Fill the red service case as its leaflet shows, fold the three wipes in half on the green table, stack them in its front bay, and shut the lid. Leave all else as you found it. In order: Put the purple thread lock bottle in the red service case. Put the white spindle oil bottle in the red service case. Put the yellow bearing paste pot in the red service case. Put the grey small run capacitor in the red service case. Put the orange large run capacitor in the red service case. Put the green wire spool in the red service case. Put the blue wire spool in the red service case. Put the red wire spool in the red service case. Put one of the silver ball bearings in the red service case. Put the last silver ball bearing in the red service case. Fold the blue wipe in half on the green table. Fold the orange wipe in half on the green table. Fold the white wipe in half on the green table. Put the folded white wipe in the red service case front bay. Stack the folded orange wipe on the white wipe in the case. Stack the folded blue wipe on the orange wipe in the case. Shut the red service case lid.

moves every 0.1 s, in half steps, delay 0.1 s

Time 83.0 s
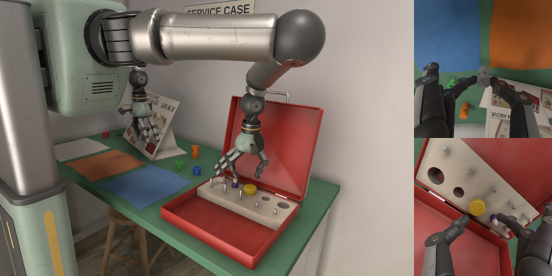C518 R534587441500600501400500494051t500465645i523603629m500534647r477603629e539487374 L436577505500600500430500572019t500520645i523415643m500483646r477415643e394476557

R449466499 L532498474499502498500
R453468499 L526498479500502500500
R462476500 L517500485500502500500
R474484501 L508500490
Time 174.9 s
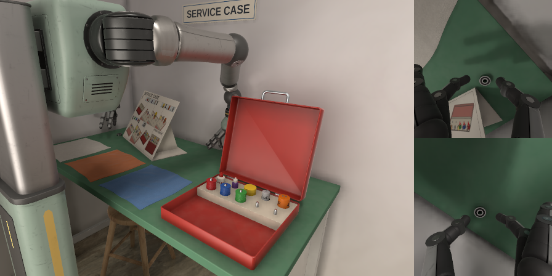C518 R530596528500600500401500487048t500467645i523601631m500532647r477601631e520491461 L366596616500600500504500600047t500534645i523397629m500468646r477397629e334489557

R500498496
hold
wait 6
R503506501 L508502498
R505516506 L518510501500502500500
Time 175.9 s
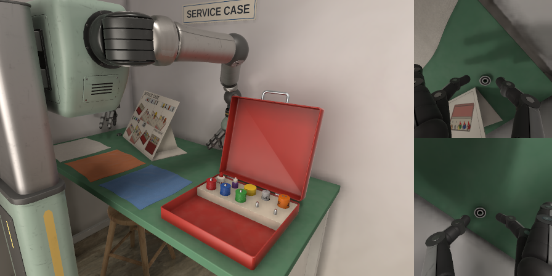C518 R530596528500600500401500487048t500467645i523601631m500532647r477601631e520491461 L366596616500600500504500600047t500534645i523397629m500468646r477397629e334489557

R506526513502498499500 L530522504
R507532515 L538528507
R505532511 L531530506
R502530504 L521528502
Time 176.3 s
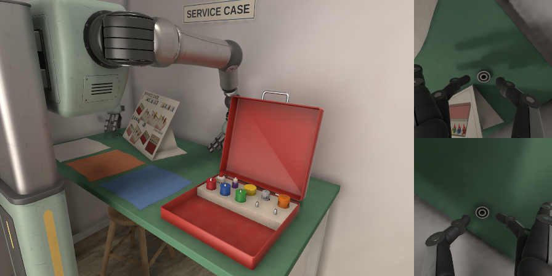C518 R531603531500600500401500486048t500467645i523601631m500532647r477601631e516496465 L373602617500600499505501600047t500534645i523397629m500468646r477397629e340492559

R500526500 L507526497
R498522496 L503522497502500499500
R498514496 L501516497
R500510496 L500512496
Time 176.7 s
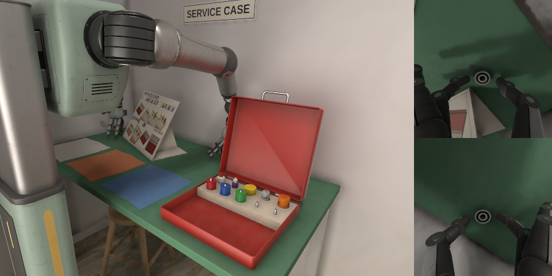C518 R531609532500600500401500486048t500467645i523601631m500532647r477601631e513502467 L374608618500600500505500600047t500534645i523397629m500468646r477397629e345496560

R501504497 L501504497
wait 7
Rm500501500
R500500496t500503500i500502498m500497500r500502498 Lt500497500m500503500
R500502496i500501499m500495499r500501499 L500500496i500501501m500504500r500501501
Rt500506499i500499501m500490498r500499501 Lt500499500i500500501m500500501r500500501
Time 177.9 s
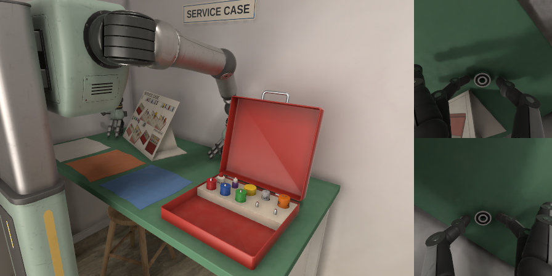C518 R531610532500600500401500486047t500467645i523601631m500532647r477601631e512502468 L375609618500600500505500600047t500533645i523397629m500469646r477397629e345497560

R500504496t500508498i500495504m500485497r500496504 Lt500499500m500501500
Rt500509498i500493506m500487497r500493505 Lt500495499i500502502m500506499r500502502
Rt500499501i500504496m500506502r500504496 Lt500492498i500505504m500511497r500505504
R496500495t500497502 L499498498t500491498i500507506m500512497r500507506
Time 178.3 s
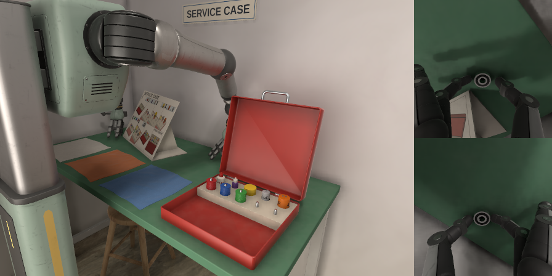C518 R532610532501600501401501486029t500473644i523596635m500519644r477595636e512503468 L375610618500600500505500600038t500530645i523399631m500474646r477399631e345497560

Rt500496502m500510503 Lt500502501i500498498m500495502r500498498
Rt500496501m500508501
Ri500501499m500507502 Lt500506501m500491502
Rt500503500m500498501 Lt500498501m500502501
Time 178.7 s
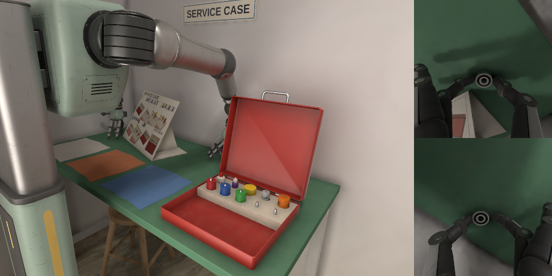C518 R531610532500600501401501486037t500471645i523602629m500526646r477602629e512502468 L374610618500600500505500600035t500528644i523401632m500475646r477401632e345497560

Rt500505500 Lt500495500m500505500
Rm500496501 Lt500495500
Rt500505500m500495500 Lt500495500m500506500
Rt500502500m500498500 Lt500498499m500503499
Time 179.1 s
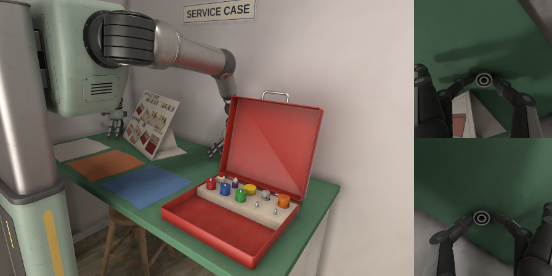C518 R531610532500600501401500486033t500474645i523602629m500525647r477602629e512502468 L374609618500600500505500600032t500526645i523401632m500477647r477401632e345497560

Rt500504499i500499501m500494499r500499501 Lt500494499i500498498m500508498r500498498
Rt500507498i500496504m500488497r500496504 Lt500491498i500502501m500513496r500502501
Rt500509497i500494505m500485496r500494505 Lt500491498i500505504m500513496r500505504
Ri500494505r500494505 Lt500491497i500506504r500506504
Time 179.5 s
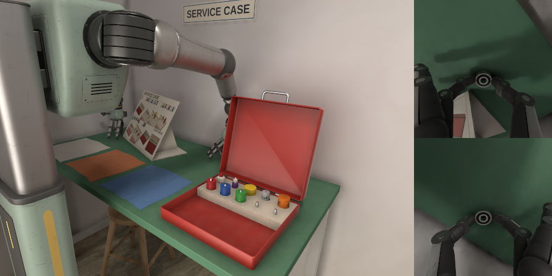C518 R531610532500600500401500486028t500477645i523602630m500523646r477602630e512502468 L374610618500600500505500600027t500524645i523402633m500480646r477402633e345497560

Rt500508498i500494505r500494505 Lt500490497i500504503m500512496r500504503
Ri500494505r500494505 Li500502502r500502502
Ri500493505r500493505 Lt500491498
hold
